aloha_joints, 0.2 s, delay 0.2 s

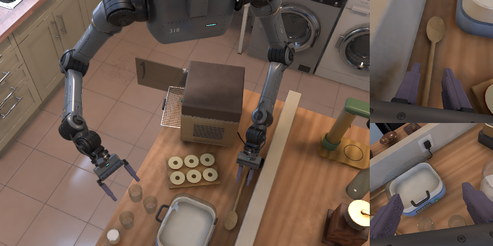R joints -18 35 13 102 -48 -9 -142, 467 -344 303, 69 45 -56, 47 -87 -13, 94. L joints 3 30 -48 76 -2 -12 -156, 445 148 84, 61 -38 -69, -58 -81 -7, 36. Torso joints 786. Base. Camera 1094 -327 1534, -56 17 -81, 25 97 3
[0.055, 0.516, -0.836, 1.326, -0.037, -0.212, -2.728, 0.38, -0.308, 0.605, 0.234, 1.789, -0.838, -0.153, -2.481, 1.00, 0.786, 0.000, 0.000, 0.000]

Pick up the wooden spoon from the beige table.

[0.075, 0.488, -0.845, 1.268, -0.035, -0.187, -2.734, 0.38, -0.307, 0.605, 0.234, 1.787, -0.838, -0.152, -2.481, 1.00, 0.787, 0.000, 0.000, 0.000]
